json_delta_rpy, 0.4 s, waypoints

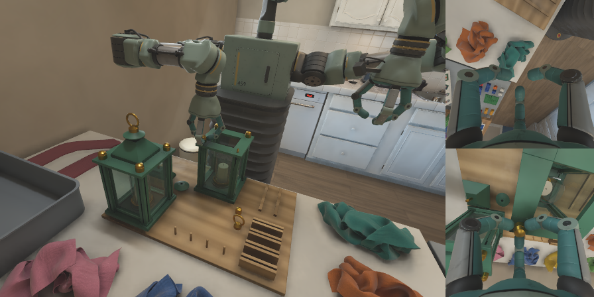R 420 -56 210, -1 0 -100, 32 95 -1, 21, tips 0 -19 132, 16 8 132, -17 9 132. L 369 371 361, -1 0 -100, -56 -83 0, 29, tips 0 23 133, 19 -11 133, -20 -11 133. Base. Camera 963 185 530, -83 -27 -50, -36 93 9

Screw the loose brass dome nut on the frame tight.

{"right": {"position": {"x": 0.7, "y": 0.4, "z": 0.3}, "rotation": {"roll": 0.2, "pitch": -0.1, "yaw": 25.1}, "grip": 0.16, "thumb": {"thumb_x": 0.0, "thumb_y": -0.2, "thumb_z": 0.1}, "index": {"index_x": 1.0, "index_y": 1.0, "index_z": 0.0}, "middle": {"middle_x": 0.1, "middle_y": 0.0, "middle_z": -0.2}}, "left": {"position": {"x": 0.2, "y": 0.1, "z": -0.1}, "thumb": {"thumb_x": 0.0, "thumb_y": -0.1, "thumb_z": 0.0}, "index": {"index_x": 0.1, "index_y": 0.0, "index_z": 0.0}, "middle": {"middle_x": -0.2, "middle_y": -0.2, "middle_z": 0.1}}, "base": {"forward": 0.0, "left": 0.1, "turn_left": 0.0}}
